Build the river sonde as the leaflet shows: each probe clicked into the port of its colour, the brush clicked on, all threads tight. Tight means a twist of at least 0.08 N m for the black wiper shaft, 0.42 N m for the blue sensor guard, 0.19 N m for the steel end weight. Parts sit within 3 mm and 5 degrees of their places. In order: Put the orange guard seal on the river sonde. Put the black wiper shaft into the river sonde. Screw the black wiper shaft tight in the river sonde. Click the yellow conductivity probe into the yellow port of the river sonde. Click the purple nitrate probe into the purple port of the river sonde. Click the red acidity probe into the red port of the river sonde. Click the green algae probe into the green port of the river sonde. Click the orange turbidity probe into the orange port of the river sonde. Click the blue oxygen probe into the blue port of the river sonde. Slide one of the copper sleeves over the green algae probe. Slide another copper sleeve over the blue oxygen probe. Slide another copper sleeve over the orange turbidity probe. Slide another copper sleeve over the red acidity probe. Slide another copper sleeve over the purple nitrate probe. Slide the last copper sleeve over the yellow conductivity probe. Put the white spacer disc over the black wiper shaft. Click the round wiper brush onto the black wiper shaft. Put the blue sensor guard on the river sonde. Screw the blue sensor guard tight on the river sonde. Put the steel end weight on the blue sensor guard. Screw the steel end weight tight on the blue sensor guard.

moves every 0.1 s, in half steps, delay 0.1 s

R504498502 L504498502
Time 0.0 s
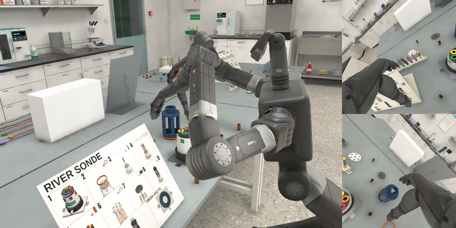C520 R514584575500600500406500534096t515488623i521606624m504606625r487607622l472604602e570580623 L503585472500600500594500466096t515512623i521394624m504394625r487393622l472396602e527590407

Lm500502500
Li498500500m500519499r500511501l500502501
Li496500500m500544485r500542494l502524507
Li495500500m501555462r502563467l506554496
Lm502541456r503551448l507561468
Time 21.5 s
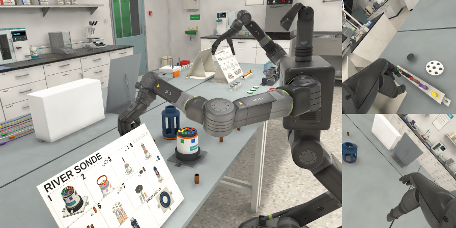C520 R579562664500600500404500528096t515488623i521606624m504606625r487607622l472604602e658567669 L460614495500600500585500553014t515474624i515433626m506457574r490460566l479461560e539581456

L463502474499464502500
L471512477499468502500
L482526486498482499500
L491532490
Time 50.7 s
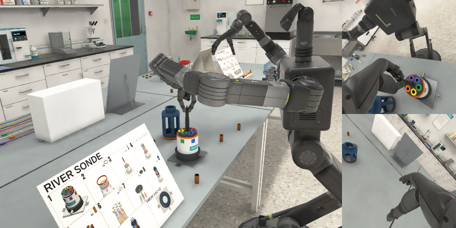C520 R579562664500600500404500528096t515488623i521606624m504606625r487607622l472604602e658567669 L518601533500600500405500469005t516463624i524444625m505443626r490457556l478458551e537562467

L501498498500420500500t500501500i500498500m500498500
L502498496500398500500t499501499e526494407
L502498496503396499500t500502500i500498500m500497500
L503498497502394501500t500506499i500494499m500494499r500502502l500501502e538480410
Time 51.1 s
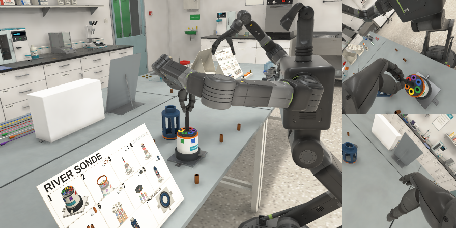C520 R579562664500600500404500528096t515488623i521606624m504606625r487607622l472604602e658567669 L518601533499600499429499430009t516465625i525441626m505441626r490457556l478458551e540561456

L503496497502396501500t499506500i499493499r500501504l500501503
L503498497502400501500t499504500i499496500m501497499r500502507l501502506
L503500497503404499500l500500504e538456457
L503498499502408501500i500501501r500500504l500500502
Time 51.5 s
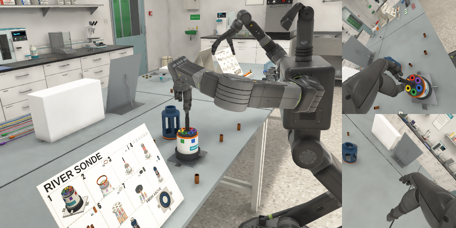C520 R579562664500600500404500528096t515488623i521606624m504606625r487607622l472604602e658567669 L518601533500600499495499400021t516471624i524434625m506435625r490459560l478460554e548557440

L503496499502412501500i500501500r500500502l500500502
L503498499500416500500r500500502e517448505
L503498499500416500500r500500502
L500498500500414500500r500500502l500500501
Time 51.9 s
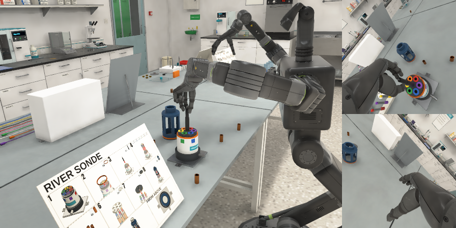C520 R579562664500600500404500528096t515488623i521606624m504606625r487607622l472604602e658567669 L519601533500600500554500416021t515471625i524436625m506436625r490459564l478460557e554546437

L500498500500408500500r500501501l500500501
L500498500500400500500
L500498500500396500500
L500498500500394500500
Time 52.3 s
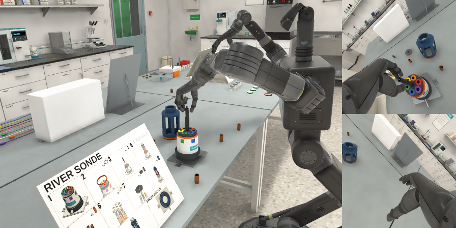C520 R579562664500600500404500528096t515488623i521606624m504606625r487607622l472604602e658567669 L519601533500600500594500466021t515471625i524436625m506436625r490460566l478460559e552537447

L500498500500394500500l501501501e485466607
L500500500498394499500
L500498500498394499500
L501500498498394499500e491496594
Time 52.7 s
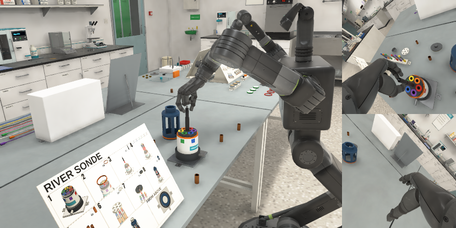C520 R579562665500600500404500528096t515488623i521606624m504606625r487607622l472604602e658567669 L519600533500600501592500539021t515471625i524436625m506436625r490460566l479461559e549530467

L501500498499396497500
L501500498499396497500e502498581
L502500501500428500500e508492558
L500496500499470502500
